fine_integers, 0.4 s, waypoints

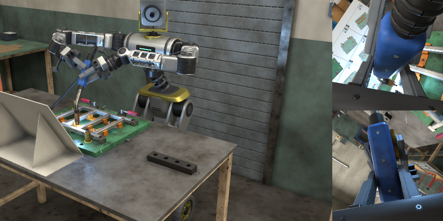R 482 -69 282, 6 93 -35, -67 -22 -71, 37. L 512 -54 245, 68 -58 -45, -67 -23 -71, 44. Base. Camera 1678 1086 726, -79 -49 -36, -53 85 2
48249,-6863,28191,-18103,7346,4273,3686,51190,-5389,24498,-17883,18701,-15787,4398,0,0,0

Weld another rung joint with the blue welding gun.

48211,-6583,28354,-18061,7376,4168,2673,51158,-5166,24479,-17903,18703,-15785,4194,-12,4,0
